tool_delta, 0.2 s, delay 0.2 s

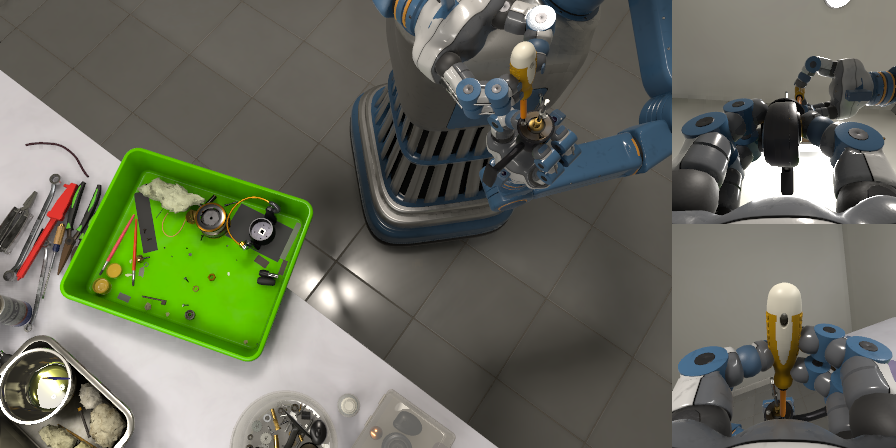R 175 435 291, 66 -12 -74, -68 35 -65, 13, tips 0 -19 107, 16 19 109, -15 16 108. L 239 575 301, -15 -98 -10, -69 3 72, 22, tips 0 23 115, 15 -22 117, -15 -23 117. Camera 901, 0 95 31, 100 0 0

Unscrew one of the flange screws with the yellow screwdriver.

R497487511499487488487t500509494i499489494m500492494 L500500502500500500485t500485492i489513493m513514492
